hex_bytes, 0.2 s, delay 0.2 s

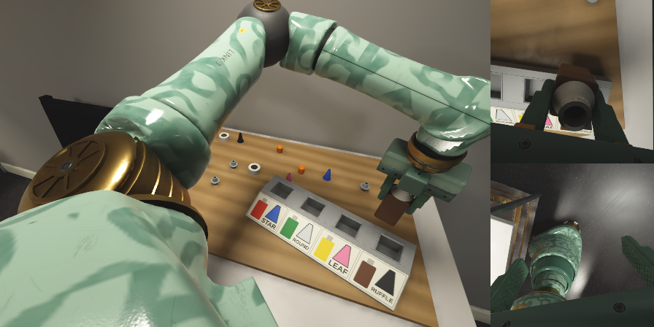R 404 230 -237, 0 100 0, 24 1 -97, 110. L 296 356 290, 9 99 11, 74 1 -67, 41. Base. Head 63 42. Camera 498, 0 67 74, 100 0 0

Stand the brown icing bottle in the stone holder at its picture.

8008008008008008000007A88598628058147C3A94800800800800800
